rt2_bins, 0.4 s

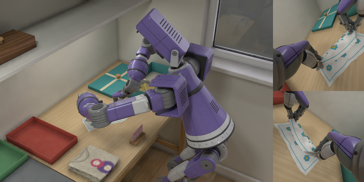R 460 -16 66, 1 0 -100, 99 -16 1, 0, tips 15 39 124, 21 51 126, 4 51 126, -12 47 121. L 569 132 66, 1 0 -100, -62 78 -1, 0, tips 15 -37 125, 22 -49 125, 3 -45 125, -13 -47 122. Base. Camera -427 1374 1281, 40 -73 -55, -88 -48 0

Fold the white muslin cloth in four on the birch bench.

0 124 131 123 128 130 127 255 128 128 128 128 128 128 128 128 128 128 128 128 124 131 123 128 129 128 255 128 128 128 128 128 128 128 128 128 128 128 128 128 128 128
